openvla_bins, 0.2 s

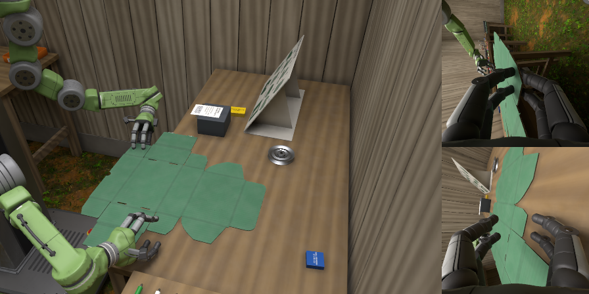R -194 233 1015, 47 -14 87, 6 99 13, 56, tips 18 -36 147, 18 36 147, -18 36 147, -18 -36 147. L -307 2 1394, -8 84 -54, 3 54 84, 0, tips 18 6 146, 18 -7 146, -18 -7 146, -18 6 146. Base. Camera 1640, 0 -79 -61

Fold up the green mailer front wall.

128 128 128 128 128 128 112 128 128 128 128 128 128 128 128 128 128 128 128 128 128 128 128 128 128 0 128 128 128 128 128 128 128 128 128 128 128 128 128 128 128
